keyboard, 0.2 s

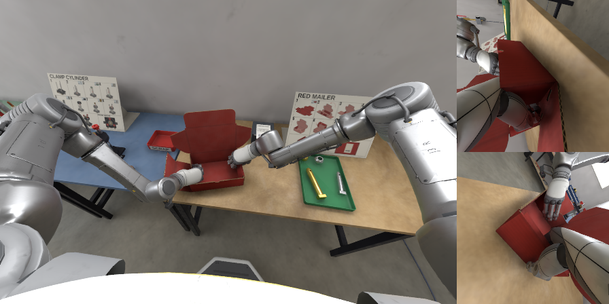R 59 648 462, 1 94 34, -99 6 -15, 11, tips 19 49 132, 25 77 135, 7 76 134, -11 74 131. L -167 647 419, -23 62 75, -97 -8 -23, 0, tips 17 -41 134, 26 -54 134, 6 -54 134, -11 -53 131. Base. Head 6 50. Camera 671, 0 77 64, 100 0 0

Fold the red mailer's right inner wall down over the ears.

R> d2 s1 x11 index 0 -1 0 middle 0 -1 0 ring 0 -1 0
